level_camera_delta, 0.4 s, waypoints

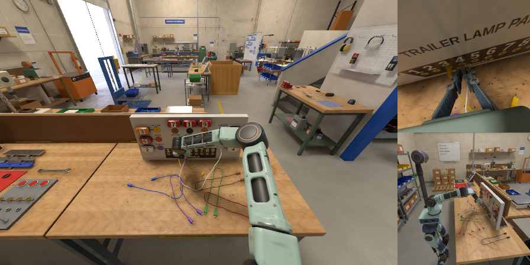R -97 649 676, 1 82 58, 100 -1 0, 13. Base. Head 0 34. Camera 728, 0 56 83, 100 0 0

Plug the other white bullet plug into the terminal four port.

R499500519501500500487
